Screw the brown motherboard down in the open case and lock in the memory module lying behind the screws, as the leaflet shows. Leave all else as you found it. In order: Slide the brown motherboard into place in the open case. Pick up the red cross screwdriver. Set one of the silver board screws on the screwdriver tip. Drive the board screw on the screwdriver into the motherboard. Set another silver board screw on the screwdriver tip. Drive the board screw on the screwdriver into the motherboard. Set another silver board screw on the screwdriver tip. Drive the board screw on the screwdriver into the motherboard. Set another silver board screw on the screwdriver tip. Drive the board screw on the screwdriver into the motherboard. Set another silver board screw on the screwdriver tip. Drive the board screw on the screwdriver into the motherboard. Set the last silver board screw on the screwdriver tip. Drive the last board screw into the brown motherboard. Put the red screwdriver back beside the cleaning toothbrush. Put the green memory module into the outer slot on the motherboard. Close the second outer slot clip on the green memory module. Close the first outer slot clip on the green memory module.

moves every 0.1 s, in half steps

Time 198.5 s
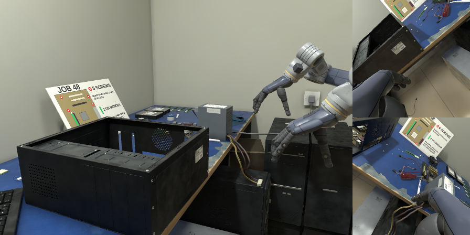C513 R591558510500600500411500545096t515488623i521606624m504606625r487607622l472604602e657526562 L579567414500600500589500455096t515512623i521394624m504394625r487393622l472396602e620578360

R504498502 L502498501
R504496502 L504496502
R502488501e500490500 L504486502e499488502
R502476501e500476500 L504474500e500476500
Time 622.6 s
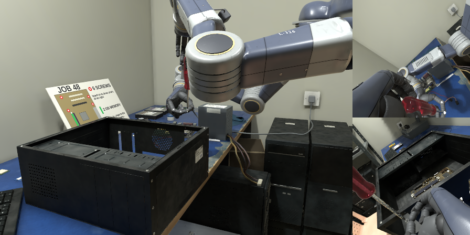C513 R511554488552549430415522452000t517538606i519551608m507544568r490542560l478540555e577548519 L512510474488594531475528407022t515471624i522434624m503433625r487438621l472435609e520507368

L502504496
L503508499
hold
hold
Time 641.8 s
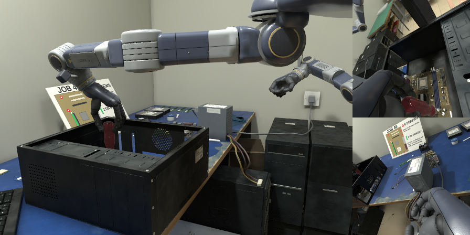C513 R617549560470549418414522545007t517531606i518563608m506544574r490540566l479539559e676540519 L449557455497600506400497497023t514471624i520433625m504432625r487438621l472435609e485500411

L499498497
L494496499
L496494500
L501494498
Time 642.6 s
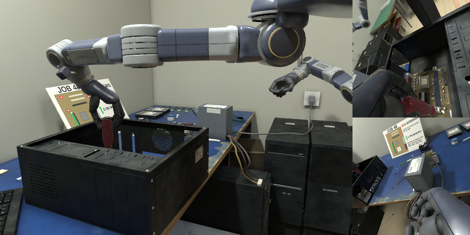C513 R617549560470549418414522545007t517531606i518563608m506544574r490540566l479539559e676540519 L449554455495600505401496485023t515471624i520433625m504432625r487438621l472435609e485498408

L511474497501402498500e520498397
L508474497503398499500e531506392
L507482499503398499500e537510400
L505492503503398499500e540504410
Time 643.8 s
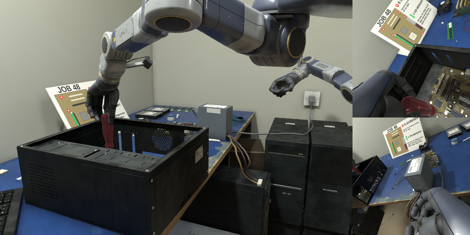C513 R617549560470549418414522545007t517531606i518563608m506544574r490540566l479539559e676540519 L450550456497600493563496422023t515471624i520433625m504432625r487438621l472435609e503480370

L500498500502428501500e483510520
L500498500500426500500e473530526
L499498502500418500500
L497498501500406500500
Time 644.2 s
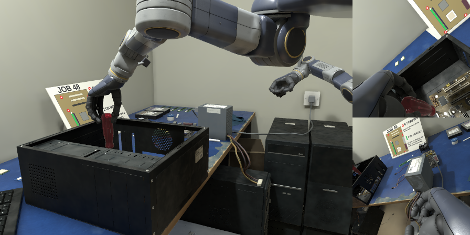C513 R617548560470549418414522545007t517531606i518563608m506544574r490540566l479539559e676540519 L450550456501600494592497461023t515471624i520433625m504432625r487438621l472435609e498482376

L498498499500400500500e457490586
L499498497500398500500
L501498498498396499500e465500592
L501498498499396497500e472500598
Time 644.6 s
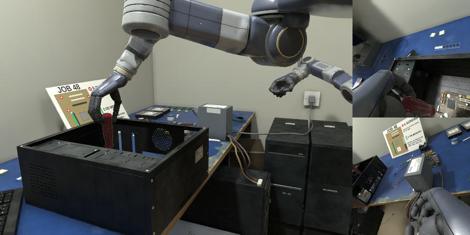C513 R617549560470549418414522545007t517531606i518563608m506544574r490540566l479539559e676540519 L449550456505600497590497544023t515471624i520433625m504432625r487438621l472435609e489482394

L500498496499398497500
L502502496499398497500e485512580
L504510497499398497500e493494582
L502514496500400500500e498490578
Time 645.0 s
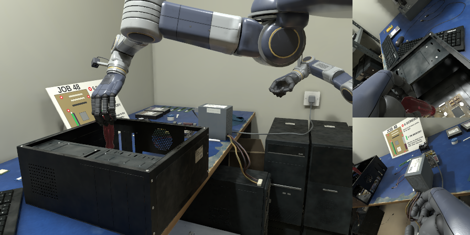C513 R617549560470549418414522545007t517531606i518563608m506544574r490540566l479539559e676540519 L449551456507600502532496595023t515471624i520433625m504432625r487438621l472435609e486482412

L502514496499430502500e500500552
L502514496500472500500e499508524
L502512496
L502508496
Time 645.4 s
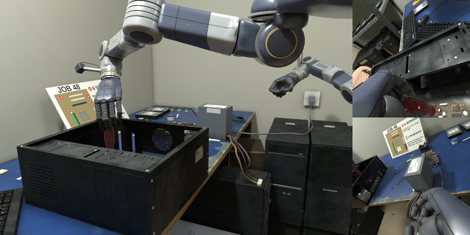C513 R617549560470549418414522545007t517531606i518563608m506544574r490540566l479539559e676540519 L449555456506600503501497600023t515471624i520433625m504432625r487438621l472435609e486483418

L503504499
hold
hold
hold
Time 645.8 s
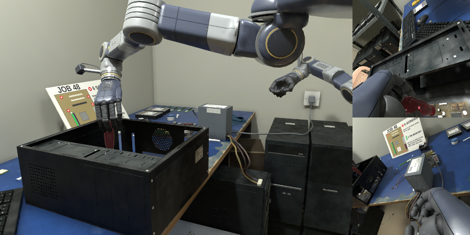C513 R617549560470549418414522545007t517531606i518563608m506544574r490540566l479539559e676540519 L449556456506600503501497600023t515471624i520433625m504432625r487438621l472435609e486483418

L502500496
L503502495
hold
L504502497
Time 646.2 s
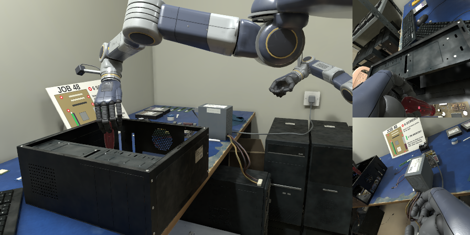C513 R617549560470549418414522545007t517531606i518563608m506544574r490540566l479539559e676540519 L449556456506600503501496600023t515471624i520433625m504432625r487438621l472435609e486483418

L503502499
L503502499
hold
hold
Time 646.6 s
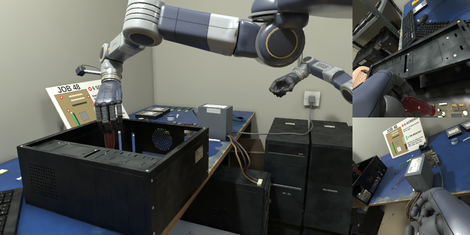C513 R617549560470549418414522545007t517531606i518563608m506544574r490540566l479539559e676540519 L449557456506600503501497600023t515471624i520433625m504432625r487438621l472435609e486484418

L501500498500536500500
L503502499500574500500
L503502499500586500500e503488454
L503502499500586500500e504498445
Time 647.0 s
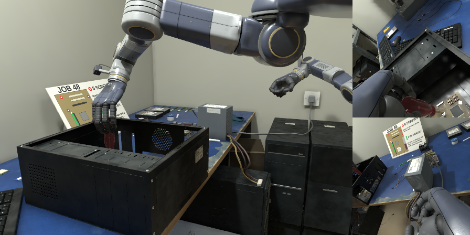C513 R617549560470549418414522545007t517531606i518563608m506544574r490540566l479539559e676540519 L449557456507600500551497586023t515471624i520433625m504432625r487438621l472435609e486481411

L503502499500586500500
L502500501500588500500e511498436
L503500499500588500500
L503502499502586501500e522490432
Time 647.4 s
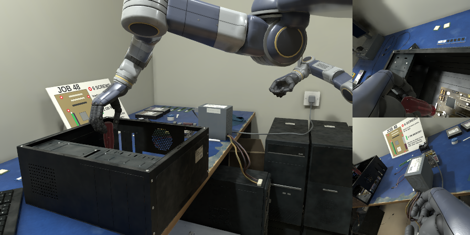C513 R617549560470549418414522545007t517531606i518563608m506544574r490540566l479539559e676540519 L450557456506600495593496535023t515471624i520433625m504432625r487438621l472435609e489480397

L504502497502586501500
L506502497500586500500e530496430
L504502497500586500500
L502502496502586501500t505462481m501516493e533504436
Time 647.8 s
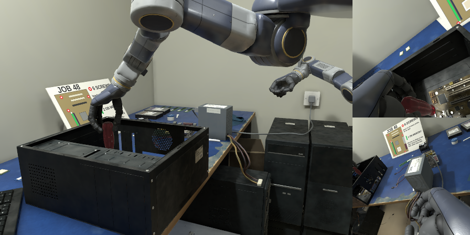C513 R617549560470549418414522545007t517531606i518563608m506544574r490540566l479539559e676540519 L450557456501600493595497470023t515471624i520433625m504432625r487438621l472435609e496479381

L502502496502578501500
L503502495500570500500e521500468
L502500496501566498500
L500500496501564498500
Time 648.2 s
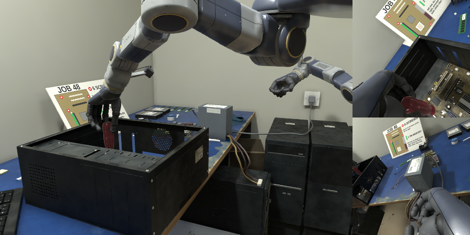C513 R617549560470549418414522545007t517531606i518563608m506544574r490540566l479539559e676540519 L451557456498600493566496425023t515471624i520433625m503432625r487438621l472435609e501480373

L498500495502562501500e507552474
L501500494500564500500
L503500495500570500500
L500502496500578500500
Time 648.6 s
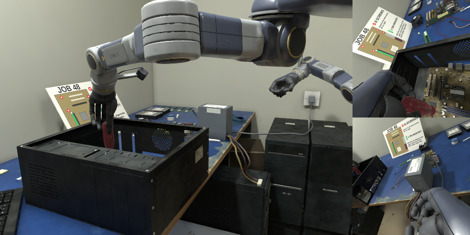C513 R617549560470549418414522545007t517531606i518563608m506544574r490540566l479539559e676540519 L450557455495600496521497402023t515470624i520433625m503432625r487438621l472435609e501494369

L499502497499584502500e473550535
L501500498499586502500
L502500496497586501500
L500502496497588501500e459506574
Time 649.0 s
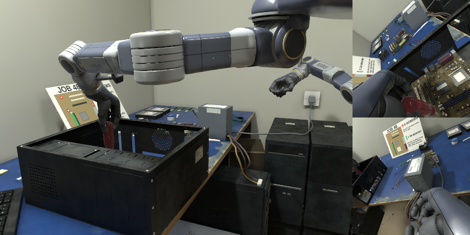C513 R617549560470549418414522545007t517531606i518563608m506544574r490540566l479539559e676540519 L450557455493600500457497410023t515470624i520433625m503432625r487438621l472435609e495503378

L499502497498588499500
L499502497497588501500
L499502497499588502500e470488593
L499500497497586501500
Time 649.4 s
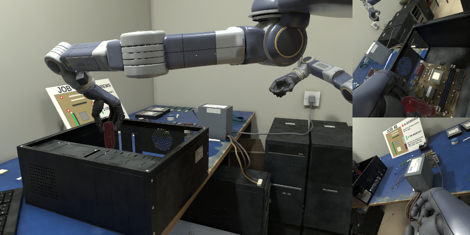C513 R617549560470549418414522545007t517531606i518563608m506544574r490540566l479539559e676540519 L450557455495600505414498449023t515470624i520433625m503432625r487438621l472435609e487502396

L499500497496586503500
L498500499496574503500
L501500498497540501500
hold
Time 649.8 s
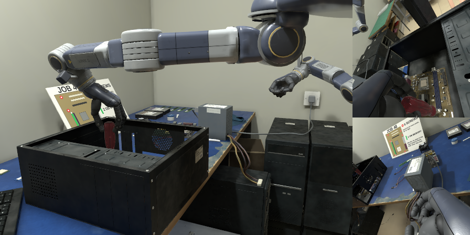C513 R617549560470549418414522545007t517531606i518563608m506544574r490540566l479539559e676540519 L450557455498600507400498497023t515470624i520433625m503432625r487438621l472435609e485500411

L500500496
hold
hold
L500492500
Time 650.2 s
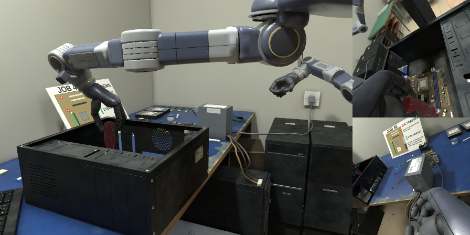C513 R617549560470549418414522545007t517531606i518563608m506544574r490540566l479539559e676540519 L450557455498600507400498497023t515470624i520433625m503432625r487438621l472435609e485500411

L501484498498492504500e498486495
L501478498499456502500e505488460
L505474496500418500500e508498425
L505474496500402500500t504463482i500522492e522502401
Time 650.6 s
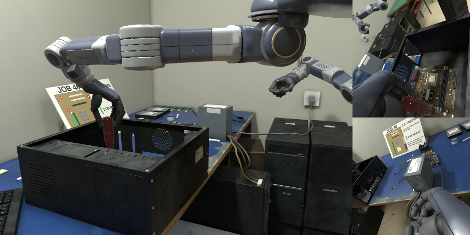C513 R617549560470549418414522545007t517531606i518563608m506544574r490540566l479539559e676540519 L450553455495600504410497457023t515470624i520433625m503432625r487438621l472435609e486498402

L504474497500398500500e531502397
L504482500502398501500e535500403
L504492502502398501500e540498410
L501496503500398500500e543488418
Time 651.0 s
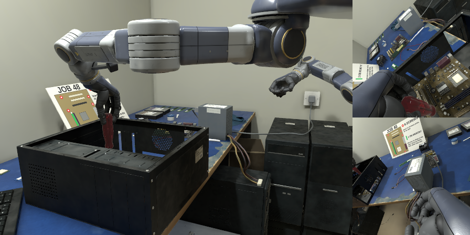C513 R617548560470549418414522545007t517531606i518563608m506544574r490540566l479539559e676540519 L450550455493600499457496410022t515470624i522433625m503432625r487438621l472435609e494498380

L504498502502398501500
L504496502502404501500e538450450
L502496501502412501500e525420477
L502498501502420501500
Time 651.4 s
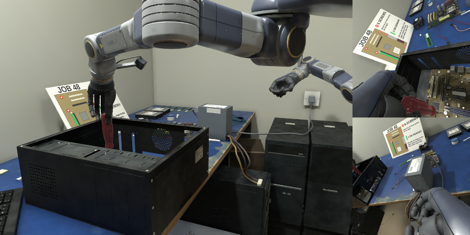C513 R617548559470549418414522545007t517531606i518563608m506544574r490540566l479539559e676540519 L450550455496600495528496404022t515470624i522433625m504432625r487438621l472435609e501487369

L502498501502428501500e510438507
L502498501502432501500e499474511
L502498501500430500500e489502512
L502498501500426500500e480514521
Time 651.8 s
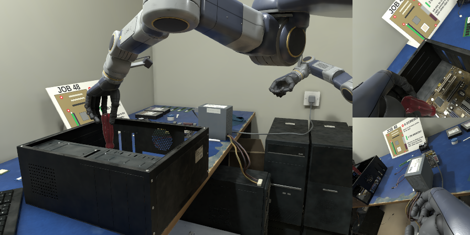C513 R617549560470549418414522545007t517531606i518563608m506544574r490540566l479539559e676539519 L450550456500600493578496438022t515470624i522433625m504432625r487438621l472435609e502480371

L500498500502424501500
L499498502500414500500
L497496501500402500500
L498498499500398500500e458490589
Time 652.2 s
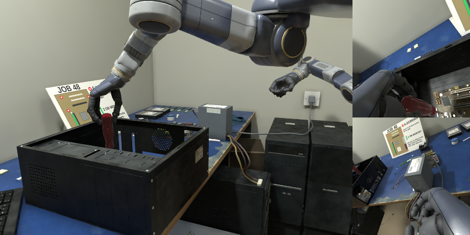C513 R617549560470549418414522545007t517531606i518563608m506544574r490540566l479539559e676540519 L450550456503600495600497501022t515470624i522433625m504432625r487438621l472435609e495480381

L499498497498398499500
L501498498498398499500e465508592
L502500496498398499500
L502502496498398499500e477526583
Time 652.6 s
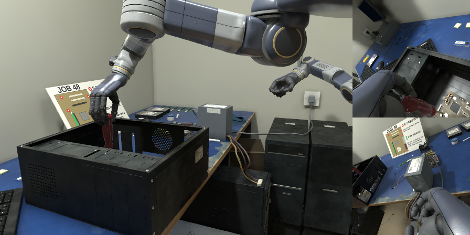C513 R617549560470549418414522545007t517531606i518563608m506544574r490540566l479539559e676540519 L449550456506600499570497571022t515470624i522433625m504432625r487438621l472435609e488481400

L502504496499398497500e486510583
L504510497501398498500e492500579
L502512496500402500500e497500571
L502516496500438500500e498504546
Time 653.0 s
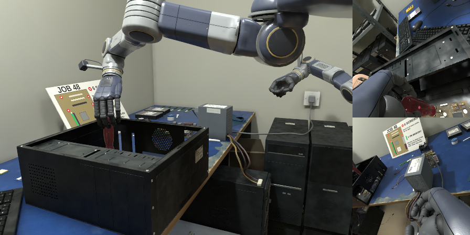C513 R617549560470549418414522545007t517531606i518563608m506544574r490540566l479539559e676540519 L449553456506600503505497600022t515470624i522433625m504432625r487438621l472435609e486482416

L501514498500478500500e501504521
L504512497e501500512
L504508497e501500507
L503502499500502500500e500504504
